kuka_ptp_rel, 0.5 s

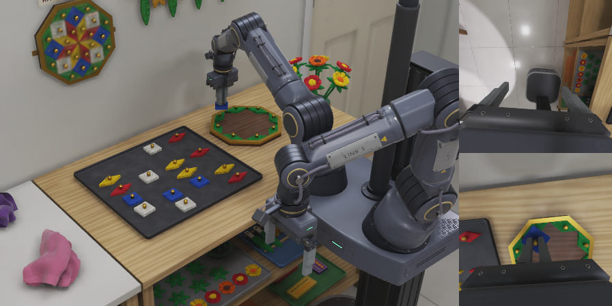R joints 96 44 -13 57 18 57 -25, -55 -774 91, 1 -6 -100, -100 -8 0, 11. L joints -16 20 3 102 -22 66 29, 422 140 280, 0 0 -100, 0 -100 0, 110. Torso joints 532. Base. Camera 1109 868 1189, -49 -67 -55, -81 59 0

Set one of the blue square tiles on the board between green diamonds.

R: PTP_REL {A1 3.40, A2 3.23, A3 0.06, A4 -1.61, A5 1.62, A6 -1.32, A7 -0.71}
R: GRIP(7.3)
